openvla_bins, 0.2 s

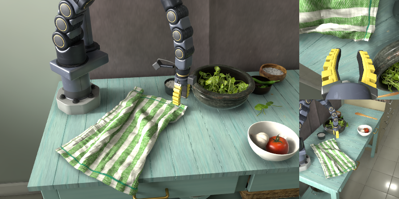R 108 -9 992, 1 81 59, 58 -48 66, 36. Camera 669, 0 -81 -58

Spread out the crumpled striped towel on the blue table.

128 130 129 131 102 106 96
